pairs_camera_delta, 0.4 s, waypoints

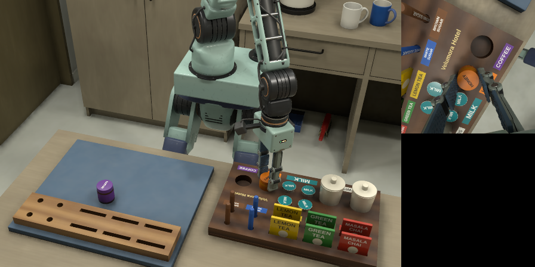R 173 111 1329, 0 79 61, -38 -56 73, 41. Base. Camera 965, 0 -79 -61

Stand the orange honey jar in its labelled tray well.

position x=+0 y=+0 z=+0 rotation rx=-0.1 ry=+0.0 rz=+0.0 grip=+17
